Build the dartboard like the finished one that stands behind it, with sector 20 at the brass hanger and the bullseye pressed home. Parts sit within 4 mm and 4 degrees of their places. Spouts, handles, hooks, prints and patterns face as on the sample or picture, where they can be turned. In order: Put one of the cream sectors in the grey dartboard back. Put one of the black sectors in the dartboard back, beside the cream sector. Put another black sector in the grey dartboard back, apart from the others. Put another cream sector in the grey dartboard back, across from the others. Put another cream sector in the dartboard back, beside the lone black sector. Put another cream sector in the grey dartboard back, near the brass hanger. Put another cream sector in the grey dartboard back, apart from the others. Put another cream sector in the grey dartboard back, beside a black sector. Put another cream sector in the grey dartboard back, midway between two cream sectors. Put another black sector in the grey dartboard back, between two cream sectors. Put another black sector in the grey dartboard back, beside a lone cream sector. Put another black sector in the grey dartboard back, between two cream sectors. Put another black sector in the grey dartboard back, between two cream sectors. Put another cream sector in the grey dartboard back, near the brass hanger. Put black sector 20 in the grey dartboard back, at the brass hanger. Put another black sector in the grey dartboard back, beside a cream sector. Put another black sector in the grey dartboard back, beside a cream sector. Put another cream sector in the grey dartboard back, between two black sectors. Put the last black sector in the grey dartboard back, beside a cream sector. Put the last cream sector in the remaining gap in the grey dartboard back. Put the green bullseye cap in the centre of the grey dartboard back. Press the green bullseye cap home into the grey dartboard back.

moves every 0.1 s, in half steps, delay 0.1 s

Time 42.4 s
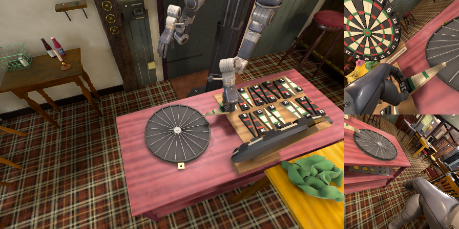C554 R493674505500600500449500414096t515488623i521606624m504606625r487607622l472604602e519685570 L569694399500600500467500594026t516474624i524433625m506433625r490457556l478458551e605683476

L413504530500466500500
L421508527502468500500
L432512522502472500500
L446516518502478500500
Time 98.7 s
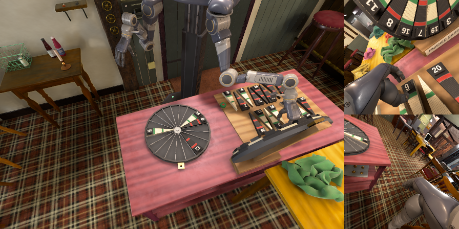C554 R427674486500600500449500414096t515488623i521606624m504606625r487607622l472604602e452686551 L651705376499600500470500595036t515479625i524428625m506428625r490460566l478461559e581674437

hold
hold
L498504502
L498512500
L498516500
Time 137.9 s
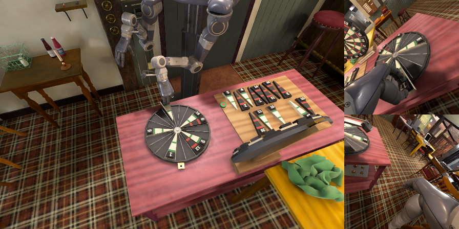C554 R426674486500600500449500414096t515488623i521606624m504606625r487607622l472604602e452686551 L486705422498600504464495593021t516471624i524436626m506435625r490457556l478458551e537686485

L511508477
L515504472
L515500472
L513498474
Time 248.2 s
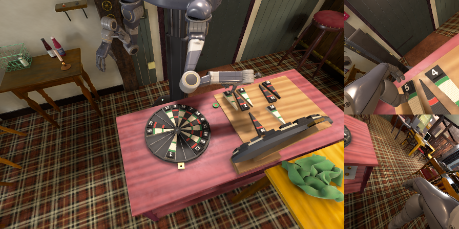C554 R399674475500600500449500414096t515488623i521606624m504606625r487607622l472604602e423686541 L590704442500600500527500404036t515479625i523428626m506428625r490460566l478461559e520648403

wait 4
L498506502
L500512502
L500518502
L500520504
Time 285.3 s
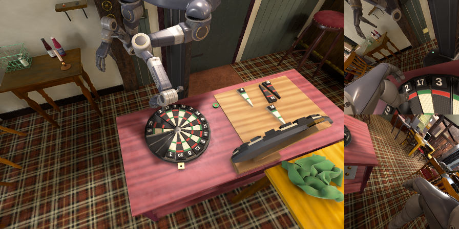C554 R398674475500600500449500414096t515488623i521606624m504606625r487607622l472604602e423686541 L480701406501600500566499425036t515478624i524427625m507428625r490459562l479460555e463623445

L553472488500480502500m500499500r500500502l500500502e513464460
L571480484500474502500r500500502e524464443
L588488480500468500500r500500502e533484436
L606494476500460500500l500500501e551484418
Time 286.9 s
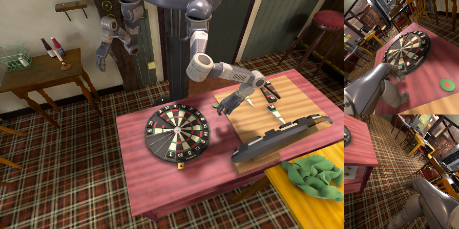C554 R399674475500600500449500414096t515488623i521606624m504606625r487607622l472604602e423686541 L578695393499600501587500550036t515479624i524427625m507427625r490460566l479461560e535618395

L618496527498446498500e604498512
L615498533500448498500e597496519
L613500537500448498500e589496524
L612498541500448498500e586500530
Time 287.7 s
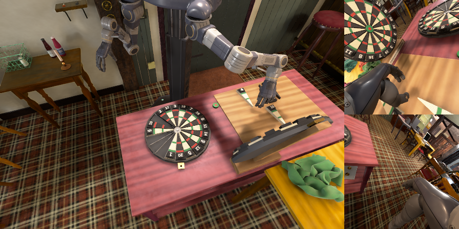C554 R399674475500600500449500414096t515488623i521606624m504606625r487607622l472604602e423686541 L627695408499600500527500596036t515479624i524427625m507427625r490460566l479461560e571618405

L602506563500448498500
L593514558500452498500
L580522551500460498500
L561528541500468498500
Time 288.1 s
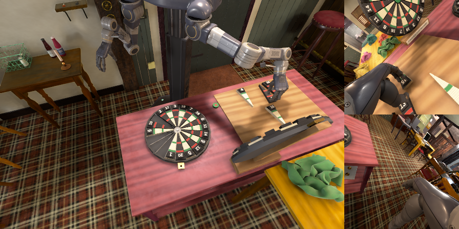C554 R399674475500600500449500414096t515488623i521606624m504606625r487607622l472604602e423686541 L649697421499600500489500599036t515479624i524427625m507427625r490460566l479461560e585621415

L546528531500476498500e526512531
L529524521500484498500
L516518512500490498500
L507510505
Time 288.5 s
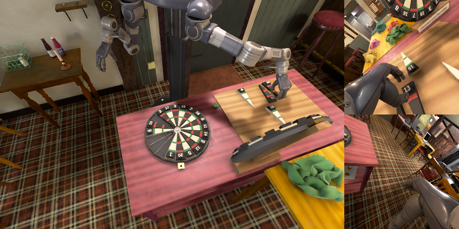C554 R399674475500600500449500414096t515488623i521606624m504606625r487607622l472604602e423686541 L659704427500600500472500596036t515479624i524427625m507427625r490460566l479461560e592625423

hold
L500500502
L500500502500500500500
hold
hold
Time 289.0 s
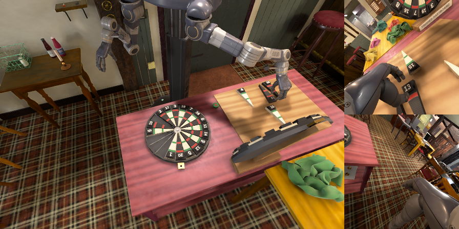C554 R399674475500600500449500414096t515488623i521606624m504606625r487607622l472604602e423686541 L659705427500600500471500596036t515479624i524427625m507427625r490460566l479461560e592625424

hold
hold
L496496502
L494496503
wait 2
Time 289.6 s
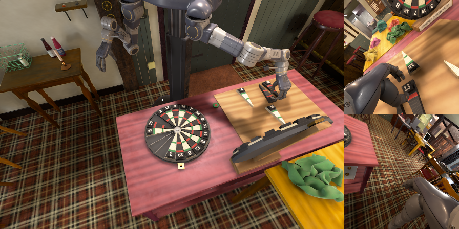C554 R399674475500600500449500414096t515488623i521606624m504606625r487607622l472604602e423686541 L659704427500600500471500596036t515479624i524427625m507427625r490460566l479461560e592625423

L498498502
hold
L498500502
L498508502
L498514502
L498518502
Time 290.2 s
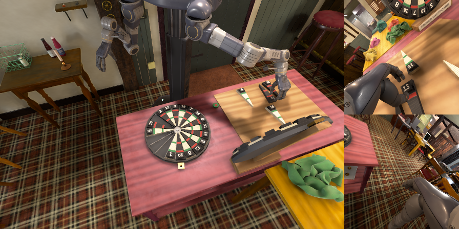C554 R399674475500600500449500414096t515488623i521606624m504606625r487607622l472604602e423686541 L658706427500600500471500596036t515479624i524427625m507427625r490460566l479461560e592626424

L498518502
L498516504
L500510502
L500504502
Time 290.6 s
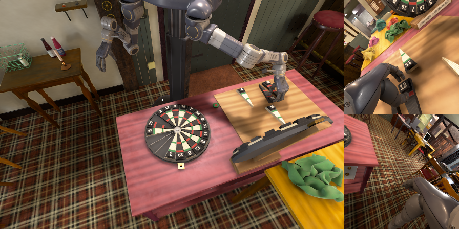C554 R399674475500600500449500414096t515488623i521606624m504606625r487607622l472604602e423686541 L658710428500600500471500596036t515479624i524427625m507427625r490460566l479461560e592628424

hold
L498500502
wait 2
Lt500498500i500503500m500503500
Lt500496500i500505500m500505500
Li500505500m500505500
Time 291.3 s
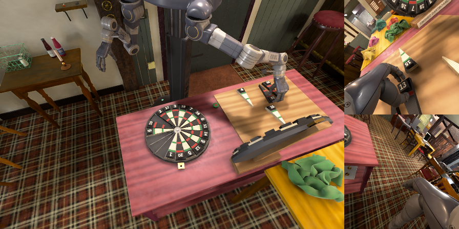C554 R399674475500600500449500414096t515488623i521606624m504606625r487607622l472604602e423686541 L658710428500600500471500596035t515478624i524429625m507429625r490460566l479461560e592629425

Lt500496500i500506500m500501500
Lt500496500i500506500
Lt500496500i500503500
Lt500496500i499500500
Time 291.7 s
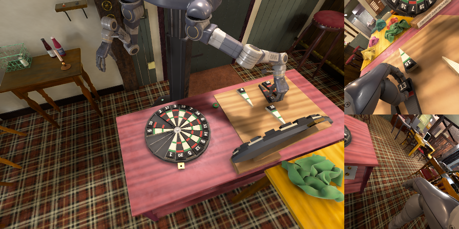C554 R399674475500600500449500414096t515488623i521606624m504606625r487607622l472604602e423686541 L658710427500600500471500596026t515474624i524435626m507431626r490460566l479461560e592629425

Lt500498499i499503499m500502499
Lt501490497i499508498m499506498r500500498l500499498
Lt502482494i498513496m499510496r500500497l500500497
Lt502479494i498513496m499510497l501500497
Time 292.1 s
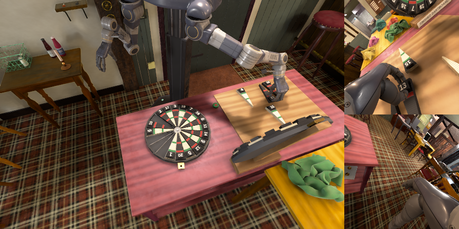C554 R399674475500600500449500414096t515488623i521606624m504606625r487607622l472604602e423686541 L658710427500600500471500596022t514472624i524435626m506434624r490460565l479461558e592629425

L498494502t503479494i498513496r500500497l501500497
L500488502r500500497
L500478500m500508497l500500498
L498470500i498513496r500500497l500500498e497478492
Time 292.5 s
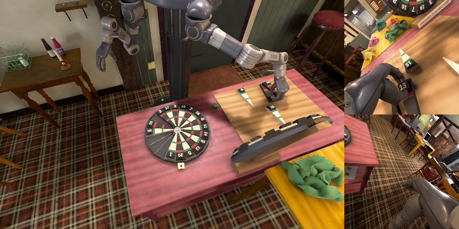C554 R399674475500600500449500414096t515488623i521606624m504606625r487607622l472604602e423686541 L659708427500600500471500596021t514471624i524436625m506435624r490460561l479461555e592628424

Re500500500 L494460499e497472488
L487456495500502500500r500500497l500499498e492472483
L472458487500506500500
L459464477500510500500
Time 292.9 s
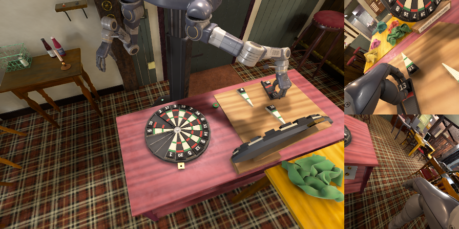C554 R399674475500600500449500414096t515488623i521606624m504606625r487607622l472604602e423686541 L657700426500600500472500596021t514471624i524436625m506435624r491460559l479460553e591623422

L443472464500514500500r499499499l500499499
L428480456500516502500e450480451
L413488448500520502500e437480447
L401494441500522500500r500499499l500499499e425486444
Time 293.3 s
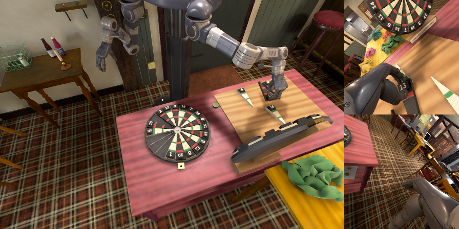C554 R399674475500600500449500414096t515488623i521606624m504606625r487607622l472604602e423686541 L640695416500600500486500599021t514471624i524436625m506435624r490459557l478459552e578618409

L394498440500524500500e417488447
L392498438500524502500e414488454
L392498440500524502500r500498499e411486462
L393498442500524500500e408488468
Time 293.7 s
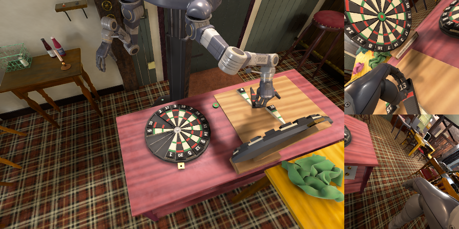C554 R399674475500600500449500414096t515488623i521606624m504606625r487607622l472604602e424686541 L619695403500600500502500600021t514471624i524436625m506435624r490459557l478458551e564616401

L393498444500524500500e406488475
L391498446500524502500e405486483
L391498448500524502500e402486489
L390498450498526502500e401486495
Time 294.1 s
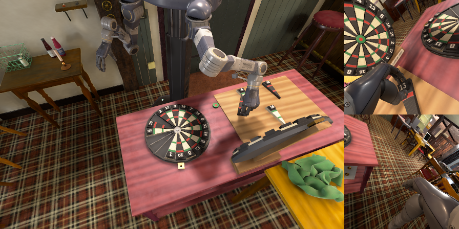C554 R399674475500600500449500414096t515488623i521606624m504606625r487607622l472604602e423686541 L591695389500600501523499597021t514471624i524436625m506435624r490457556l478458551e536612395

L388498451498526500500e406484505
L388500455500524500500e401480512
L386498457500524502500e406484519
L386496457500524502500e410482525
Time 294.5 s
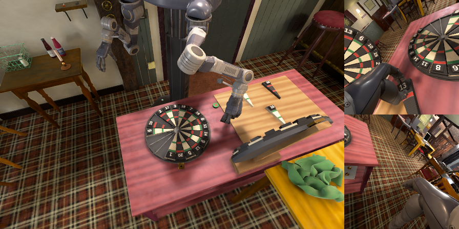C554 R399674475500600500449500414096t515488623i521606624m504606625r487607622l472604602e424686541 L569695380500600500539500592021t514471624i524436625m506435624r490457556l478458551e520609396

Re498500500 L385498461500524500500e413482532
L385500463498524500500e420482536
L383498467500524500500e424486541
L382498469500524500500e427486545
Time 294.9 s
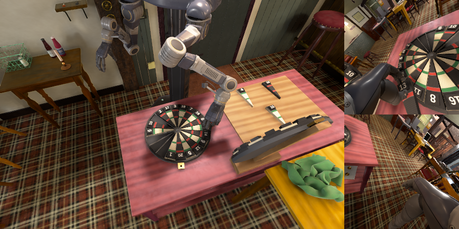C554 R399674475500600500449500414096t515488623i521606624m504606625r487607622l472604602e423686541 L539695370500600500558500582021t514471624i524436625m506435624r490457556l478458551e496604406

L382498471498524502500e437490544
L382498473498526502500e447490542
L382498473500526500500e451488544
L380498476500524500500e455494544
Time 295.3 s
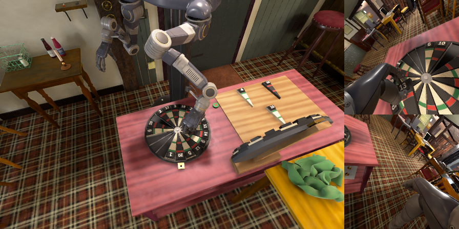C554 R398674475500600500449500414096t515488623i521606624m504606625r487607622l472604602e423686541 L512695364500600500572500569021t514471624i524436625m506435624r490457556l478458551e483602416

L381498480500524500500e462498539
L381498482500524500500e468502534
L381500482498524502500e473506529
L381504484498524502500e478514523
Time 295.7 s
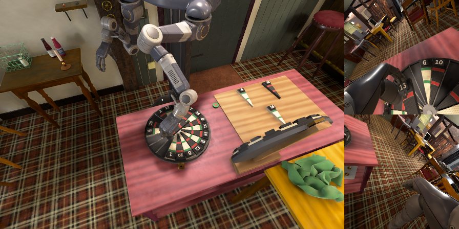C554 R398674475500600500449500414096t515488623i521606624m504606625r487607622l472604602e424686541 L488694360500600500583500556021t514471624i524436625m506435624r490457556l478458551e477601422

L391508484498522502500e484518516
L406512487498518504500e491522507
L424516491496514504500e494524503
L443516495496512504500e494528503
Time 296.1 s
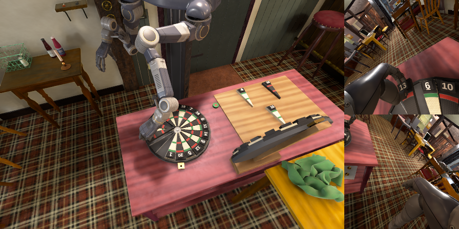C554 R398674475500600500449500414096t515488623i521606624m504606625r487607622l472604602e423686541 L463698357498600499591502541021t514471624i524436625m506435624r490457556l478458551e473606426

L463514496498508504500e494532503
L480512498498506504500e496528502
L490508499e498522500
Le500508500
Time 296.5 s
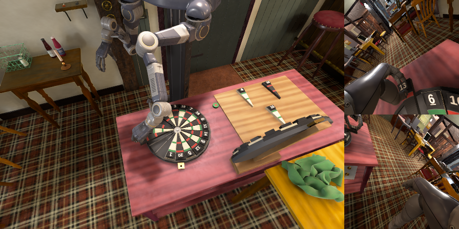C554 R398674475500600500449500414096t515488623i521606624m504606625r487607622l472604602e424686541 L457701356496600499593504537021t514471624i524436625m506435624r490457556l478458551e472612427

hold
hold
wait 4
L504500502
hold
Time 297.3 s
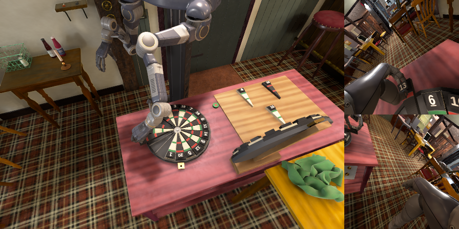C554 R398674475500600500449500414096t515488623i521606624m504606625r487607622l472604602e423686541 L457701356496600498593505537021t514471624i524436625m506435624r490457556l478458551e472612427

hold
hold
L502506502500498502500
L500512502500494502500
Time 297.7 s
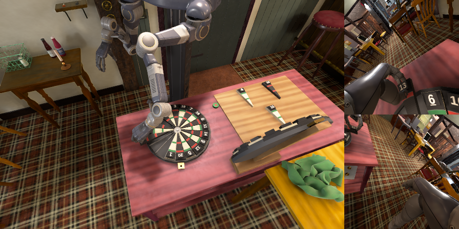C554 R398674475500600500449500414096t515488623i521606624m504606625r487607622l472604602e423686541 L457701356495600498593505537021t514471624i524436625m506435624r490457556l478458551e472612427

L502518502
L506520503
L513516505
L521512508
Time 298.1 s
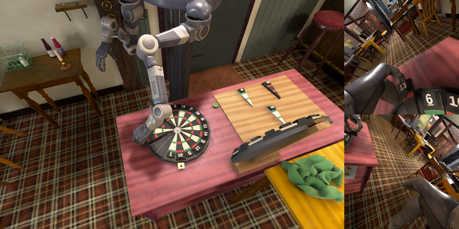C554 R398674475500600500449500414096t515488623i521606624m504606625r487607622l472604602e423686541 L458706356495600499592505539021t514471624i524436625m506435624r490457556l478458551e472615426

L528506513
L530502515
L530500513
L529500511e505494493
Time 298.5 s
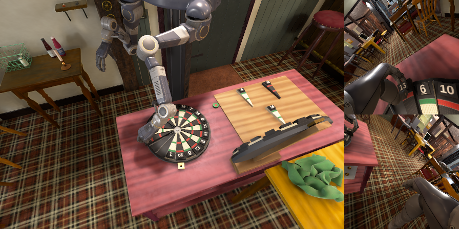C554 R398674475500600500449500414096t515488623i521606624m504606625r487607622l472604602e423686541 L463707359495600499592505539021t514471624i524436625m506435624r490457556l478458551e472615426

L523498509
L515500506
L508504503502500498500
L504506502502500496500
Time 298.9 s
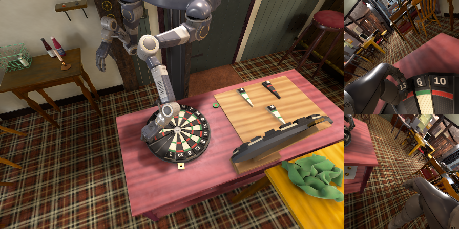C554 R398674475500600500449500414096t515488623i521606624m504606625r487607622l472604602e423686541 L467707360495600499592505539021t515471624i524436625m506435624r490457556l478458551e473614426

L500508500501500494500
L498508500503500494500
L498506500502500496500
L500504500500500498500
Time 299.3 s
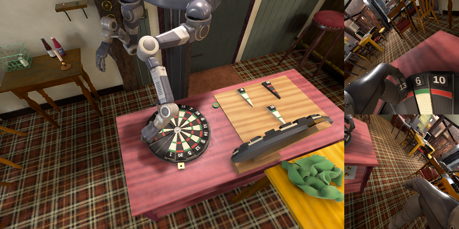C554 R398674475500600500449500414096t515488623i521606624m504606625r487607622l472604602e423686541 L467709360499600500592500539021t515471624i524436625m506435624r490457556l478458551e472616426

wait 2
Lt501490497i499506498m500504498
L502498502t501500500i500501500m500501500
Lt500502500i500498500m500498500
L500496500t500502500i500497500m500497500
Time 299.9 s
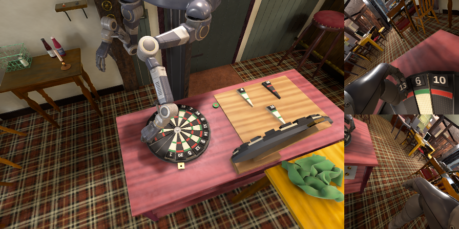C554 R398674475500600500449500414096t515488623i521606624m504606625r487607622l472604602e423686541 L467709360500600500592500539022t515472624i524435625m506435624r490457556l478458551e472616426

L500490500t500503500i500496500m500496500
L502484502t500505500i500494500m500494500r500501502l500501501
L502478502m500497501r500503503l500500503
L502470502m500498501r500502506l500501503
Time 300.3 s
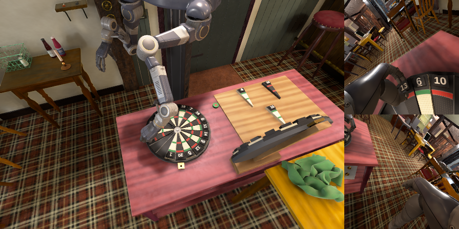C554 R398674475500600500449500414096t515488623i521606624m504606625r487607622l472604602e423686541 L467707360500600500592500539030t515476624i524431626m506430625r490457556l478458551e472615427

L508462503500498500500r500501504l501502506e498472504
L519458504500496500500r500500503e502466500
L535462506500494500500r500500502l500500503
L553470508500490500500r500500502l500500502
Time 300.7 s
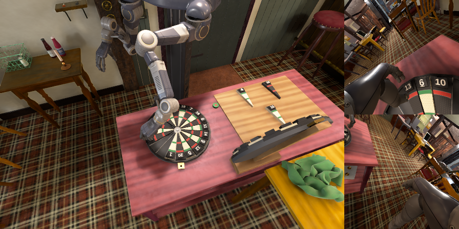C554 R398674475500600500449500414096t515488623i521606624m504606625r487607622l472604602e424686541 L469699360500600500591500541036t515479624i524428626m506428625r490460562l479461557e471608428

L572480512500484500500r500500502
L590488514500480500500r500500502e513484486
L609494518500476500500r500500502e519492476
L619498520500474500500r500500502l501500501e526498467
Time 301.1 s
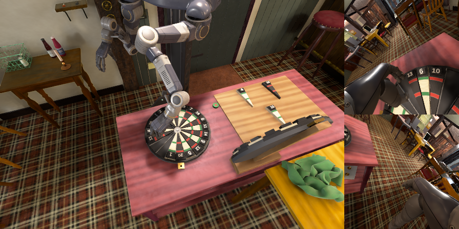C554 R398674475500600500449500414096t515488623i521606624m504606625r487607622l472604602e423686541 L484695362500600500586500551036t515479624i524428626m506428625r490460564l478460559e473605427

L625500522500474500500e535502458
L626500524500472500500e541506455
L624500524502472500500e543510455
L624500524502472500500e555512449
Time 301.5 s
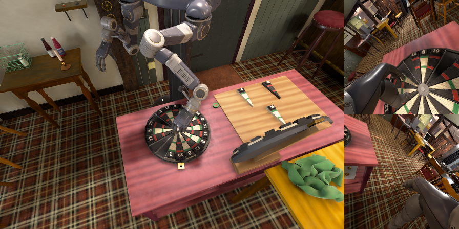C554 R398674475500600500449500414096t515488623i521606624m504606625r487607622l472604602e423686541 L514695367500600500571501570036t515479624i524428626m506428625r490460566l479461560e483606415

L624500526500472500500e557516451
L624500528500472500500e563518452
L622500530500472500500e571516453
L623500532500472500500e578516457
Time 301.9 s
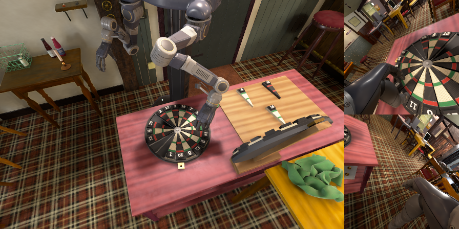C554 R398674475500600500449500414096t515488623i521606624m504606625r487607622l472604602e423686541 L539695372499600500557501582036t515479624i524428626m506428625r490460566l479461560e493608407

Re504498500 L623500534500472500500e586516462
L621500534502472500500e591516467
L619500536500472498500e594516475
L619500538500472498500e594516481
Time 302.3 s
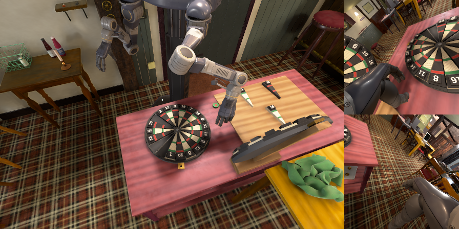C554 R399674475500600500449500414096t515488623i521606624m504606625r487607622l472604602e423686541 L569695380499600500535500594036t515479624i524428626m506428625r490460566l479461560e518613396

L619498538500472500500e597514489
L617500541500472500500e600514494
L618498543500472498500e597514505
L618498545500472498500e594512511
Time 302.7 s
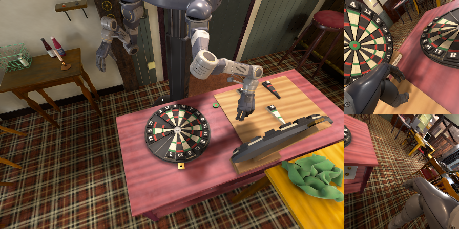C554 R399674475500600500449500414096t515488623i521606624m504606625r487607622l472604602e423686541 L596695388499600500514500599036t515479624i524428626m506428625r490460566l479461560e541616395

L616500547500472500500e595510517
L616498547500472500500e589510524
L614500547500472498500e586512530
L612506547500472498500e581514535
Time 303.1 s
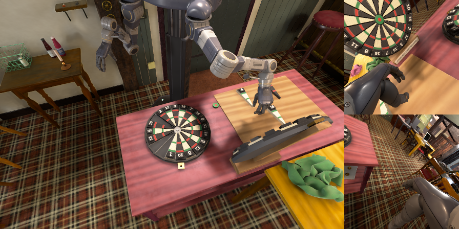C554 R399674475500600500449500414096t515488623i521606624m504606625r487607622l472604602e423686541 L623695397499600500492500600036t515479624i524428626m506428625r490460566l479461560e562618400

L602514545500476498500e573518538
L587520538500480498500e567520541
L568526530500482498500e550518534
L551528524500486498500
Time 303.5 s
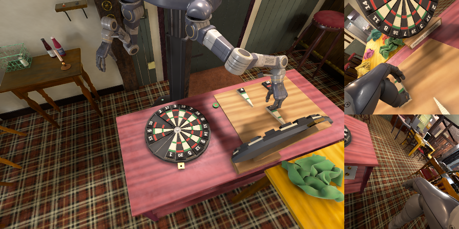C554 R399674475500600500449500414096t515488623i521606624m504606625r487607622l472604602e423686541 L645699406499600500475500597036t515479624i524428626m506428625r490460566l479461560e577622409

L532524516500492498500
L517518510500496500500
L509508505
L504502504500498498500
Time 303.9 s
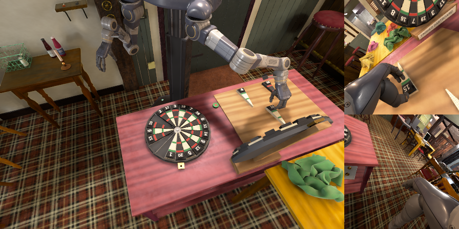C554 R399674475500600500449500414096t515488623i521606624m504606625r487607622l472604602e423686541 L651704409499600500469499595036t515479624i524428626m506428625r490460566l479461560e581625412

L500500502
hold
hold
hold
